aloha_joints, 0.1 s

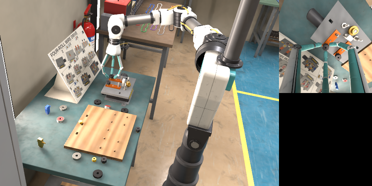R joints 91 65 -101 89 -90 78 98, 524 -371 99, 1 0 -100, -28 96 0, 32, tips 0 -23 199, 19 11 200, -19 12 200. Torso joints 428. Camera 86 879 918, 17 -80 -57, -95 -29 12
[1.583, 1.137, -1.768, 1.554, -1.576, 1.368, 1.707, 0.18, 0.000, -0.023, 0.199, 0.019, 0.011, 0.200, -0.019, 0.012, 0.200, 0.428]

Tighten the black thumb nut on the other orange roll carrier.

[1.586, 1.136, -1.778, 1.552, -1.574, 1.363, 1.113, 0.18, 0.000, -0.022, 0.199, 0.019, 0.011, 0.200, -0.018, 0.011, 0.200, 0.430]
